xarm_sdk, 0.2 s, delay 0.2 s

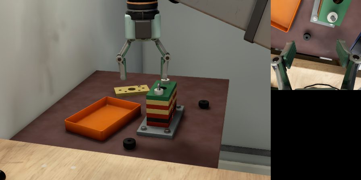R 697 -322 152, 0 0 -100, -95 -31 0, 75. Base. Camera 490 371 399, 29 -89 -36, -95 -30 -3
arm.set_servo_cartesian([696.8, -321.7, 152.3, -180.0, -0.1, -72.2])
arm.set_gripper_position(668)
base.move(0.0, 0.0, 0.0)

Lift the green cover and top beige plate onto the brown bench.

arm.set_servo_cartesian([676.2, -403.0, 134.8, -179.9, 0.0, -88.0])
base.move(0.0, 0.1, 0.0)
